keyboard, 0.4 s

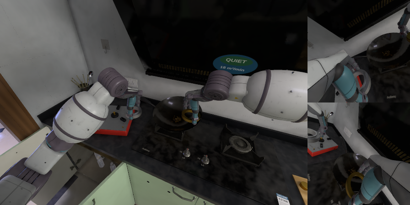R 189 450 523, 0 100 0, -14 0 99, 87, tips 22 0 154, 30 107 155, 6 108 154. L -105 447 545, 1 100 0, -17 1 -99, 82, tips 21 -5 153, 30 -107 155, 6 -108 155. Base. Head 4 36. Camera 1545, 0 59 81, 100 0 0

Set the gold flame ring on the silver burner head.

R> x15 L> x15 B 31 53 7.5
